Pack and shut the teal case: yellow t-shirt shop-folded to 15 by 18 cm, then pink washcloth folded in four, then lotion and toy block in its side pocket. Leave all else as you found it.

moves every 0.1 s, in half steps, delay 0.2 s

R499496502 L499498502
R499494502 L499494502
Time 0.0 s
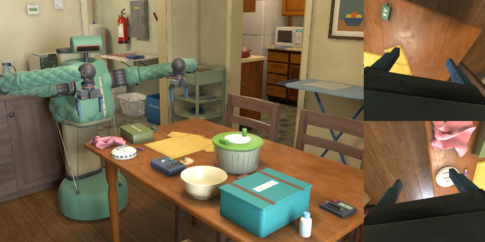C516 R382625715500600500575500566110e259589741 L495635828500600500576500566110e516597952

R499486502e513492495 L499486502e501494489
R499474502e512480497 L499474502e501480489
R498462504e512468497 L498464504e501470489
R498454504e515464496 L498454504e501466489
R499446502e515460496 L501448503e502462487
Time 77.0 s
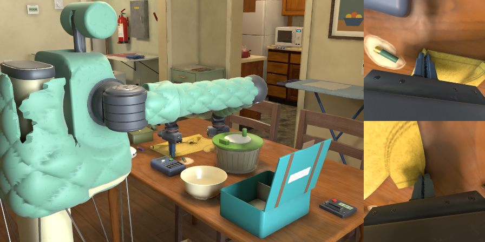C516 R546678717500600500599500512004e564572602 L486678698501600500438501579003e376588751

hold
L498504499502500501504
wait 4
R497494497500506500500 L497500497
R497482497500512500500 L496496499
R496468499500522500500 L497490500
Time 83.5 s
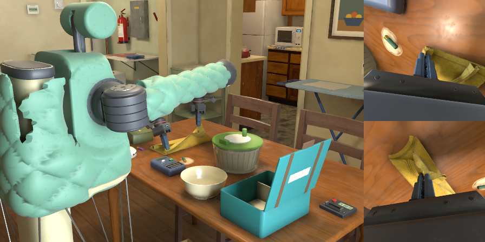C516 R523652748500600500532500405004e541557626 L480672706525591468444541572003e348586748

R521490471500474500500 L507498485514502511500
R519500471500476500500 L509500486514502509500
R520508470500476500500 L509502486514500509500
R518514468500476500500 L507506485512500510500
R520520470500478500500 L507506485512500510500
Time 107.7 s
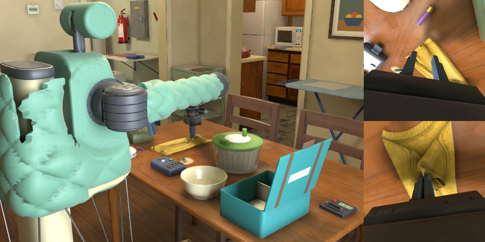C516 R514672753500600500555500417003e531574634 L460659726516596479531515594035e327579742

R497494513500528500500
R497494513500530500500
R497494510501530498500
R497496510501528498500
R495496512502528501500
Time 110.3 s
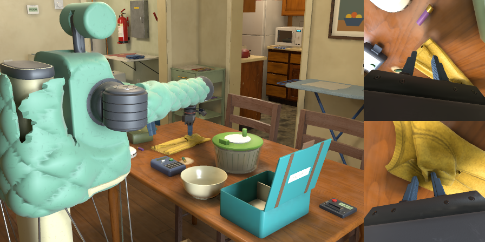C516 R511673764500600500483500401031e517578642 L460659726516596479531515594035e328579742

R500440482 L500496497503500500495
R499448473500502500500 L498496496503506500500
R498462465500506500500 L496496499504514498500
R494462451500510500500e528468482 L493498502505522497500e507504501
R493456440499512502500e536454472 L492500501507528498500
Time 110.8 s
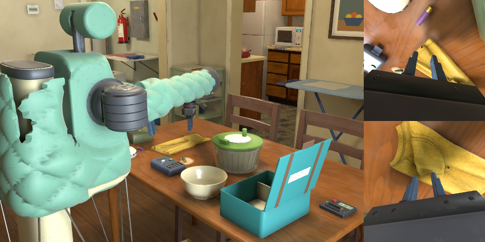C516 R511661760500600500481500402031e525568638 L459659726516597480535513593030e327579742

R488456433500512503500e540458471 L490500500508530496500
R483464429500512500500 L493500499508530496500
R479470428500514500500 L494500501508532496500
R475480430499514502500 L497500500508532496500
R470490429502512504500 L497502500508532496500
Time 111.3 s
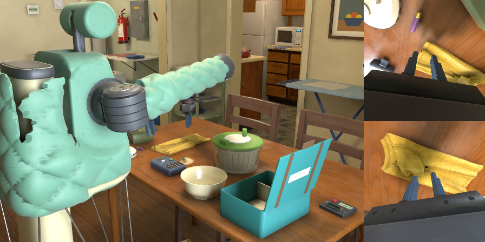C516 R507652743500600501470501405031e539552627 L458659727514597482559506581030e327579742

R463498425503512505500 L500504500508530499500
R457504418505512507500 L501504498508530499500
R451508415506514508500 L501504498508532499500
R447512417506514508500 L498506499507532498500e516502506
R444518417506512508500 L501508498507532498500
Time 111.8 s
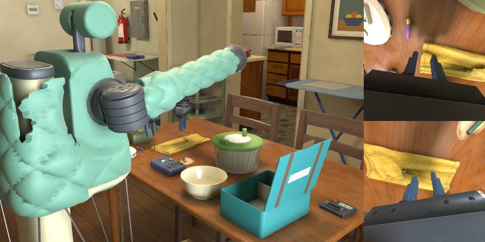C516 R499652725497600504460502408031e547544618 L458661728511598485578500563030e328580743

R449520432506512508500 L503508500508530499500
R451520444506510508500 L501510498508528499500
R459526458505506504500 L503510497
R463532467502502501500 L504510495500506500500
R468536476 L504510495500502500500
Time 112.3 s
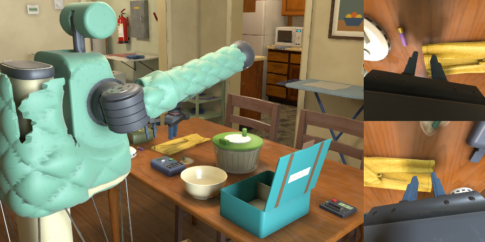C516 R484658707491599511450505414031e553540611 L458664728509599489592496540030e330580743

R476532482 L503510497
R483526489 L503508497
R488518493 L501504496
R493510496 L501500496
hold
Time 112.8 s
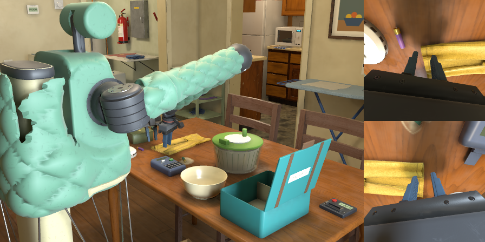C516 R479667704491599511450505414031e551544614 L459667728509599489592496539030e332581744

hold
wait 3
L498498499
hold
hold
hold
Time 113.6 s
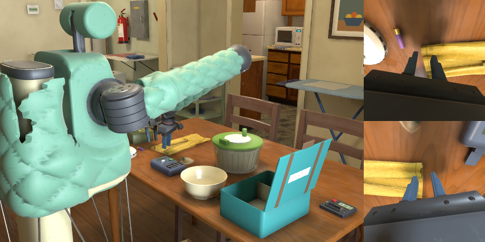C516 R478667704491599511450505414031e551544614 L459668728509599489592496539030e332582744

R503502503 L505500497500498500500
R509506508 L509506495500496500500
R514514511 L514512496502494501500
R517518514499500502500 L515516494502492501500
R513520513 L512518495500492500500
R508520506 L508520496501494498500
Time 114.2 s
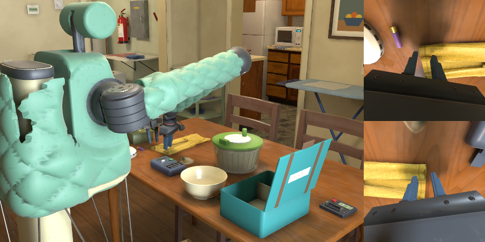C516 R481670706491599510450504413031e551548615 L461670727509599490590496543030e335583745

R502518501e491524514 L503518497501496498500e513508503
R500518497 L500518497e517504504
R500516497 L500516497
R500516497 L500514497
R501510498 L500510497
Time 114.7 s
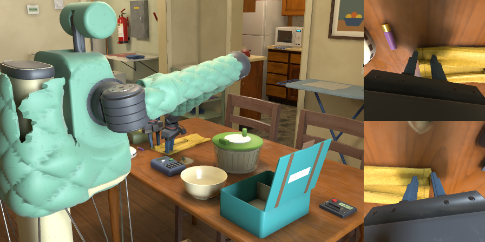C516 R482676707490599510450504413031e550551616 L462676727510599490589496546030e337584745

R500506497 L500506497
R500504497 L500504497
L500506497
hold
hold
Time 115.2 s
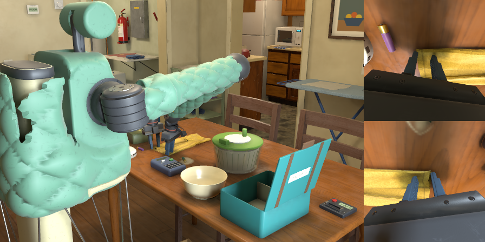C516 R482678707490599510450504413031e550553617 L462677727510599490589496546030e338585745

R502504501500500500494 L503506500500500500494
R503504503 L504504501
R503502503500500500493 L507504501500500500493
R503502503500500500493 L507504501500500500493
R503504503 L504504501
R503502503500500500493 L504504501501500498493
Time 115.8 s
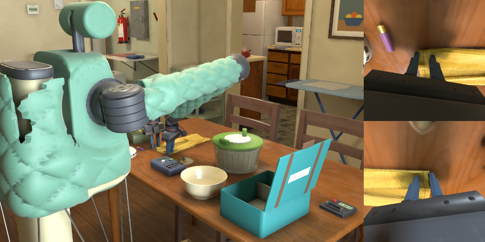C516 R482678708490599510450504414019e550553617 L463678728509599490589496545018e339585746

R503502503 L504504501
R503502503500500500496 L506504499500500500496
R503502503 L506504499
R502502501500500500497 L504504501500500500497
L503504500
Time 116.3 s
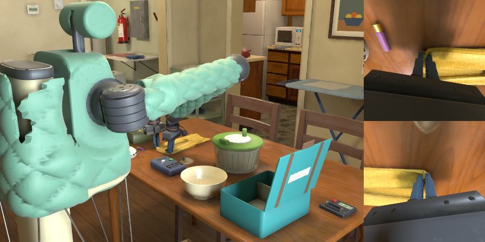C516 R483678710490599510450504413007e550554617 L465678728509599490589496546008e340585746

hold
hold
R501502498500500500497
hold
hold
R500504497500500500504
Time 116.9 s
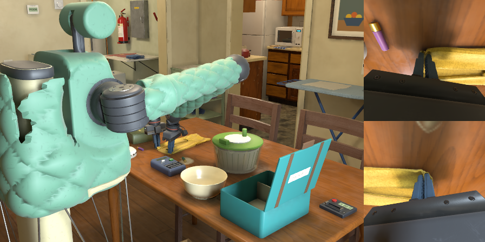C516 R483678710490599510450504414003e550554617 L465678729509599490589496546006e340585746

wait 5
R501500498 L500500500
R501494498500502500500 L502496501
R503488500 L503490503500498500500
R506482499500504500500 L503484503500496500500
R506480499 L502480501
R504482498 L502482501
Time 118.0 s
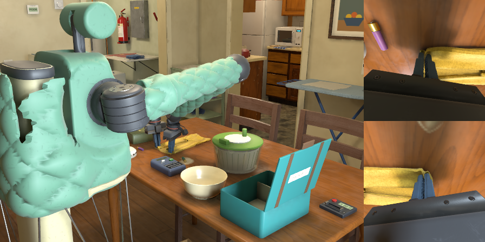C516 R484676711490599510448503414003e550553617 L466676730509599490588497547005e340585746

R503486497500502500500 L502486501500498500500
R501490498 L502490501
R501494498 L501492498
R501496498
hold
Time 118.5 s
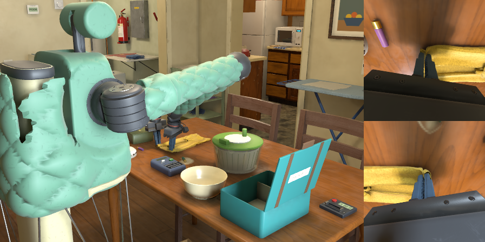C516 R485674711490599510447503415003e551551616 L466674730510599490588497548005e340584746

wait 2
L500498497
R502498494 L501498496 B500501500
R504498493 L504498493 B501503500
R505498491 L505496491 B501505500
R505498488 L506498489 B500506500
R507496485 L507498485 B500507500
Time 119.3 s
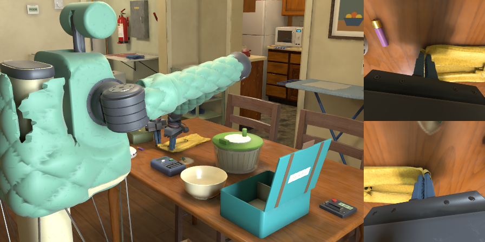C516 R485673711490599510447503415003e551551616 L467673730509599490588497548005e340584747

R507496482 L508496481 B501508500
R511496480 L511496480 B501509500
R512498479 L512498482 B501511500
R512498479 L512498479 B502512500
R513498477 L511496478 B502512500
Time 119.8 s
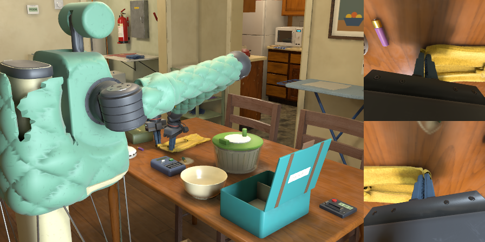C516 R485673711490599510447503415003e551550617 L467674730509599490588497548005e341585752

R515498476 L515496476 B501513500
R516496471 L517496473 B501515500
R516496471 L516496471e532506505 B502516500
R516498471 L514498473e532504505 B502516500
R516498471 L517498473e532506505 B502516500
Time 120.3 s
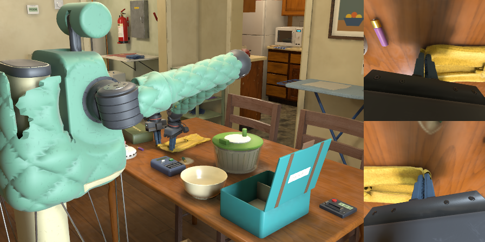C516 R485673711490599510447504415003e551549618 L467673730509599490588497548005e341587759

R517498470 L518498468 B502516500
R518496468e513502485 L520496467 B502517500
R518496468e513502485 L518496468 B502518500
R518496468e512500482 L517496470 B502518500
R518498468e514504480 L517498470 B502518500
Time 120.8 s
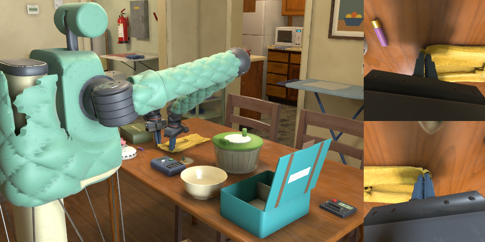C516 R485673711490599510447503415003e550546620 L467673730509599490588497548004e343587767

R519498471e515510481 L517498470 B502517500
R518496468 L518496468 B502517500
R518498468 L518498468 B501517500
R517498470 L516498471 B501516500
R516496471 L516496471 B502516500
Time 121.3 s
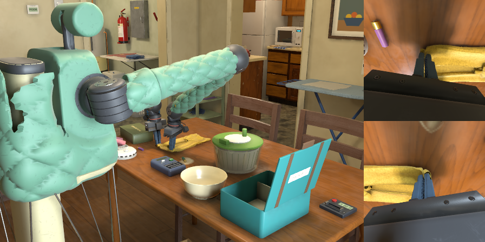C516 R485673711490599510447503415003e549544621 L466674731509599490588497548004e345589775

R517498473 L516496471 B502515500
R515500476 L516498474 B502515500
R512498476 L515498476 B501514500
R512496476 L513496477 B501513500
R511496478 L509496479 B501511500
